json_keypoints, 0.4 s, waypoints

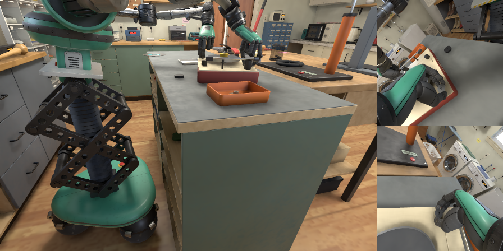R 620 -280 931, 0 0 -100, 51 -86 0, 17, tips 13 30 124, 24 63 125, 5 61 125, -10 42 56, -22 42 51. L 541 -27 932, 0 0 -100, 54 84 0, 17, tips 16 -30 124, 24 -61 125, 6 -63 125, -10 -42 56, -22 -42 51. Base. Camera 72 -900 1057, 37 80 -47, 91 -41 1
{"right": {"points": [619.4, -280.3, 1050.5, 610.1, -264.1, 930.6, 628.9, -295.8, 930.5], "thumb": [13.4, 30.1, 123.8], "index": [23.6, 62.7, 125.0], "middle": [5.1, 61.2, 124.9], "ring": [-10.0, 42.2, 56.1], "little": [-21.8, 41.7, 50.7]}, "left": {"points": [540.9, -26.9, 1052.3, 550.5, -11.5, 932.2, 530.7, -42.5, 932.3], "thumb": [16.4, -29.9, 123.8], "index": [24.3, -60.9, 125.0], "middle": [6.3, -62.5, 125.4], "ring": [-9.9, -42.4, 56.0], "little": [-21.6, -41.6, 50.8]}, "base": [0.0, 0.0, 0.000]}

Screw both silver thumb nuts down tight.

{"right": {"points": [620.5, -280.3, 1050.4, 608.0, -264.1, 930.4, 632.6, -296.6, 930.4], "thumb": [13.6, 27.5, 124.2], "index": [23.5, 65.1, 125.4], "middle": [5.0, 63.4, 125.3], "ring": [-10.0, 41.2, 56.1], "little": [-21.3, 41.7, 50.6]}, "left": {"points": [542.2, -28.7, 1053.0, 550.2, -10.0, 933.1, 532.8, -46.5, 933.0], "thumb": [16.3, -27.6, 123.9], "index": [24.6, -63.6, 125.2], "middle": [6.2, -63.7, 125.4], "ring": [-9.9, -41.4, 56.0], "little": [-21.6, -40.6, 50.8]}, "base": [0.1, -0.1, 0.000]}
